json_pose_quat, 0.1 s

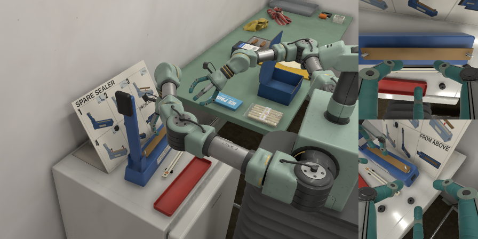R 545 -277 163, 55 52 -66, 24 -85 -47, 62, tips 0 -39 146, 34 19 147, -34 20 146. L 574 -53 131, -1 0 -100, 53 -85 -1, 63, tips 0 40 146, 34 -20 147, -34 -20 147. Base. Camera 102 903 968, 32 -74 -59, -90 -44 6
{"right": {"position": [0.545, -0.277, 0.163], "rotation": [0.271, -0.909, -0.041, -0.314], "gripper": 0.062, "thumb": [0.000, -0.039, 0.146], "index": [0.034, 0.019, 0.147], "middle": [-0.034, 0.020, 0.146]}, "left": {"position": [0.574, -0.053, 0.131], "rotation": [0.002, -0.961, -0.276, 0.003], "gripper": 0.063, "thumb": [0.000, 0.040, 0.146], "index": [0.034, -0.020, 0.147], "middle": [-0.034, -0.020, 0.147]}, "base": [0.000, 0.000, 0.000]}

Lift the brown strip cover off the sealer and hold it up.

{"right": {"position": [0.545, -0.276, 0.163], "index": [0.034, 0.019, 0.146]}, "left": {"position": [0.577, -0.052, 0.131], "rotation": [-0.001, -0.962, -0.274, -0.001], "thumb": [0.000, 0.041, 0.146], "index": [0.035, -0.020, 0.147], "middle": [-0.035, -0.020, 0.147]}}
